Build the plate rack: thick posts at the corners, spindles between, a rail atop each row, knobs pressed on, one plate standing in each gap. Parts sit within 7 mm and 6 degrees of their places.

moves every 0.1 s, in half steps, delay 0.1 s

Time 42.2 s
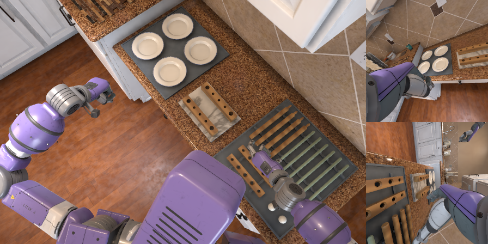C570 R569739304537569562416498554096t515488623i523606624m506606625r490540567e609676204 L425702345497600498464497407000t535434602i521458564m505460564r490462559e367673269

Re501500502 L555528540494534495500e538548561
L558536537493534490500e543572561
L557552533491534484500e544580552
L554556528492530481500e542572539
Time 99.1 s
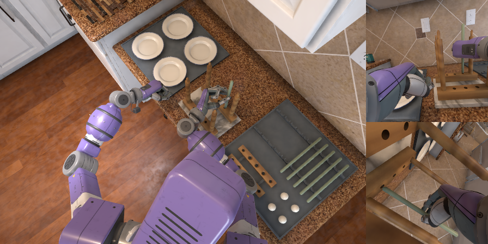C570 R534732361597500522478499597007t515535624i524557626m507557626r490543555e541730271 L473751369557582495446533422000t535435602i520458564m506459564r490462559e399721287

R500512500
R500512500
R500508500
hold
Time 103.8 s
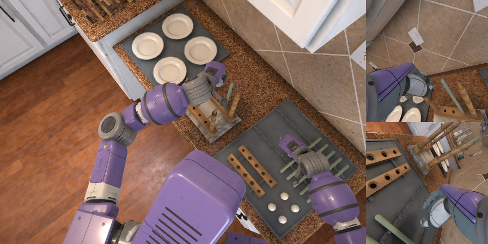C570 R600753312538591514439513578022t515528624i524565625m506565626r490540566e608690216 L525704362512598516462520409000t535435602i520458564m506459564r490462559e442689311

R573532493472508527500 L546504492502496506500
R564538501473508524500e486530566 L533502494501496504500
R546542507477506519500e482530571 L516502498
R527538510483504514500e481526563
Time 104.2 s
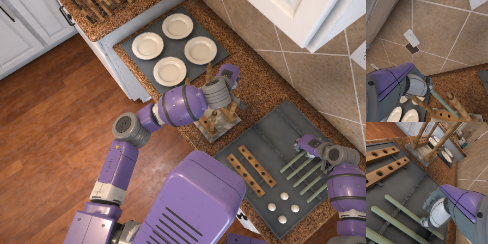C570 R615760309519598493440517578022t515528624i524565625m506565626r490540566e606695226 L535704360507598518464519409000t535435602i520458564m506459564r490462559e453686310

R512526506490502507500 L500500500
R504508502
hold
hold
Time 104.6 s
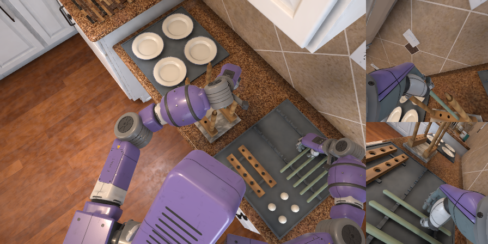C570 R618765311512598485439519577022t515528624i524565625m506565626r490540566e604698235 L536704360507598518465519408000t535435602i520458564m506459564r490462559e454686310

R500504500 L499516498
R500506500 L499532498
R500510500 L499544498
R500514500498500501500 L499548498
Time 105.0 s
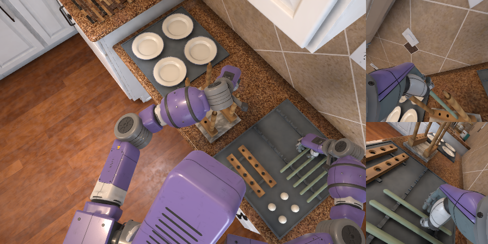C570 R618766310512598485440519577022t515528624i524565625m506565626r490540566e604698234 L536708360507598518464519409000t535435602i520458564m506459564r490462559e454688309

R500516500 L500552500501500502500e493522497
R500514500 L500554500
R502514499 L498560501498500501500
R503514500 L500556503
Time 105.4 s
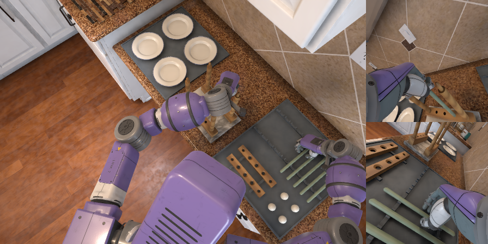C570 R618769310512598485439519577022t515528624i524565625m506565626r490540566e603700236 L536717360507598519464520409000t535435602i520458563m506459564r490462559e452693309

R501512502 L498544501i501501500
R500510503 L497542500m499501501
L498542501
R502504503
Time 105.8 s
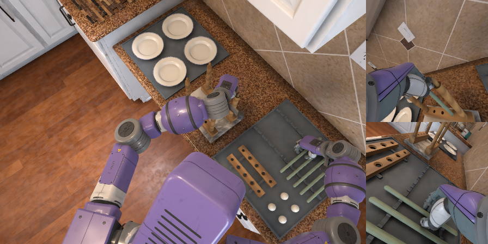C570 R618771310512598485440519577022t515528624i524565625m506565626r490540566e602701236 L536720360508598520464522409000t535435602i521458563m506459563r490462559e452695308

Rt500503500i500497500m500497500
Rt500505500i500495500m500494500
Ri500495500 Li500502501
Rt500504500i500494500m500494500
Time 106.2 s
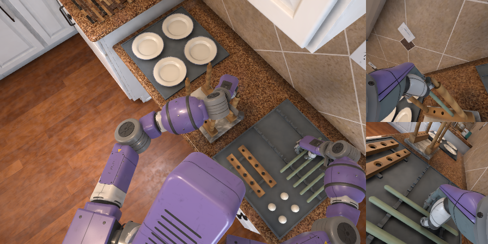C570 R618771310512598485439519577017t515531624i524563626m506562626r490540566e602701236 L536720360508598520464522409000t535435602i521458563m505460563r490462559e452696308

Rt500504500i500494500m500499499 Li500502502
Rt500504500i500500499m500500499 Lm500501502
Rt500504500i499501499
Rt500503499i499495499m500496499
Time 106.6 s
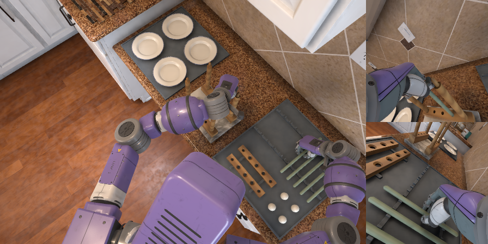C570 R618771310512598485439519577010t515535625i525559626m507560625r490540566e602701236 L536720360508598520464522409000t535435602i520459563m505460563r490462559e452696308

Rt501506497i499491498m499493498r500500498 Lm499501502
Rt501509496i498489497m499491497r500500497 Li500500501
R502500503i498491497 L497540502
R502490503t501510497i498493498m500494498r500500497 L497522502
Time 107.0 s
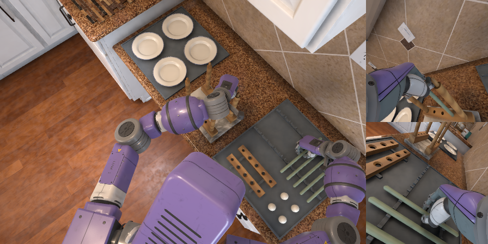C570 R618771310512598485439519577007t515536624i524558626m506558625r490540564e602701236 L536720360508598520464522409000t535435602i520459563m505460564r490462559e452696308

R501476502m500495498r500500497 L497498502m500500502
R489460505503500498500 L488462504496500501500i501501501
R475450506509500491500r500500497 L475430506498502497500e475466510
R450452506516498484500 L443428509499506491500i500499500m500499499e440472513
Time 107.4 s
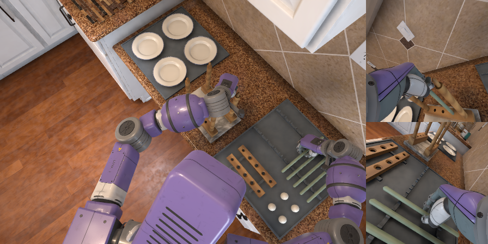C570 R618767310513598485440519577007t515535624i524557626m506558625r490540561e604699234 L535718360507598518464519409000t535435602i521459564m505461565r490462559e451694309

R427460507523496477500 L412446513496510488500e406492510
R415468511526494474500r500501498 L393470519494510485500e389510502
R413468512527492476500 L390484521496510483500m500500499e387518492
R415468511527492476500 L392500520497512485500e390524482
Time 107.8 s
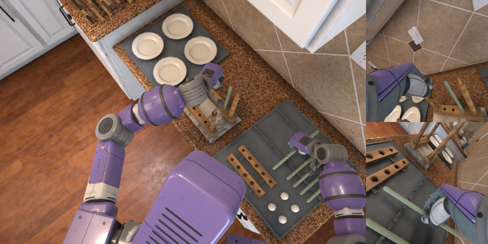C570 R605758313528596500441517579007t515535624i524557626m506558625r490541558e607693223 L519706362516598515461520410000t535435602i521458564m505460565r490462559e434691311

R414470509527494476500r500501499 L393514522496512483500e396526473
R412470511529494475500 L388526525496512483500
R416468513529494475500 L390528524496510483500
R414470514528494473500r499501499 L391536523494510485500
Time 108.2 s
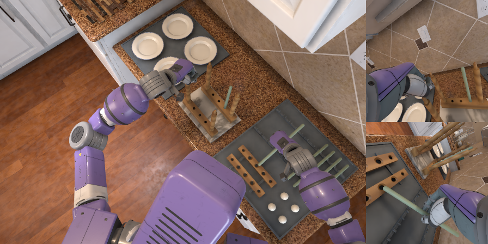C570 R588750316545587521440512579007t515535624i523557626m506558625r490542557e608691220 L497707367529595511456524414000t535435602i521458564m505460564r490462559e412697305

R416470513528494473500 L397538521496512483500
R417468514528494473500 L415552515496512483500
R419470513528494473500 L440570508496510483500
R419472513528494473500e472550551 L470590502497510485500
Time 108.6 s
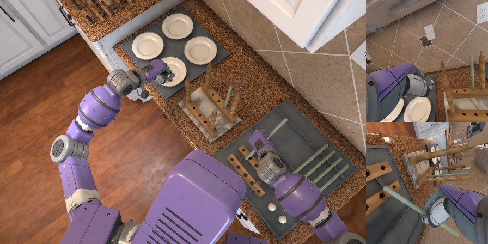C570 R570743319559571539438508578007t515535624i523557626m506558625r489543556e605699226 L476715371541591505452526417000t535435602i521458564m505460564r490462559e396702296

R416472510529494472500e464554557 L488606496497512485500
R417474507529494472500 L500612493496512483500
R413480502528494473500 L503614490496510483500
R414482497528494473500 L503592493498508487500
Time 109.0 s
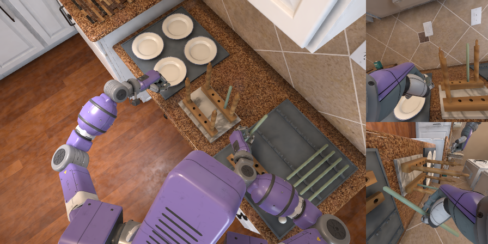C570 R553736322568549554436505577007t515535624i523557626m506558625r489543556e598710237 L472736370551586499448530420000t535435602i521458564m505460564r490462559e395712290

R414484492528494473500 L503568493499506491500e518530490
R413486491529494472500 L502536496
R412488493528496473500e432550546
R413490502524498476500e425542550
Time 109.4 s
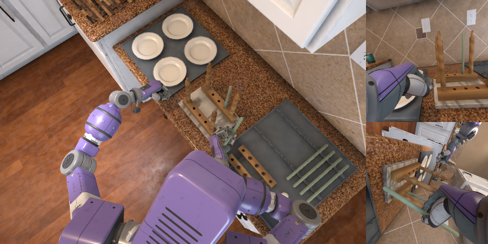C570 R535732321573523565433502574007t515535624i523557626m506558625r489543556e585723246 L473751369557582495447533422000t535435602i521458564m505460564r490462559e398719287

R415490515521502481500e418536553
R414494534514508485500e401530557
R416496552509514491500e392522559
R430498567504514495500t500511497m500496499e400508556
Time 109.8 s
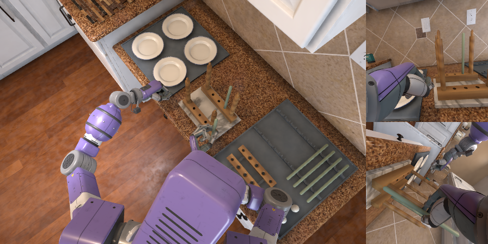C570 R517729324576502565435501576007t515535624i523557626m506558625r489543556e567731257 L473751369557582495447533422000t535435602i521458564m505460564r490462559e398719287

R450500575502512499500e420496546
R477500582e452486536
R501500585498500501500e482478527
R524504583e505476518
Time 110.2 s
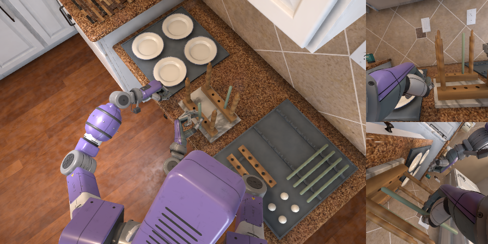C570 R506728339582499558442500582007t514535624i523557626m507558626r489543556e550731268 L473751369557582496447533422000t535435602i521458564m505460564r490462559e398719287

R539502580e516476516
R552506574500504503500e515480514
R560506568500510503500e508482514
R568506565500516500500e500482514
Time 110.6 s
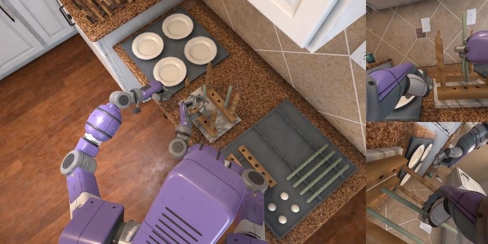C570 R512729355582499557443500582007t514535624i523557626m507558626r489543556e551727272 L473751369557582495447532422000t535435602i521458564m505460564r490462559e398719287

R569508559500520500500e493482515
R558508547500518500500
R540506533498512501500
R520504518t502511496i500495498m499494497
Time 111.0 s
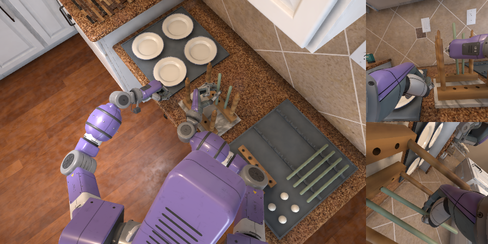C570 R526730367589499545455500589007t514535624i523557626m507558626r489543556e549723275 L473751369557582496447533422000t535435602i521458564m505460564r490462559e398719287

R507500507
hold
hold
R502504499507500500500
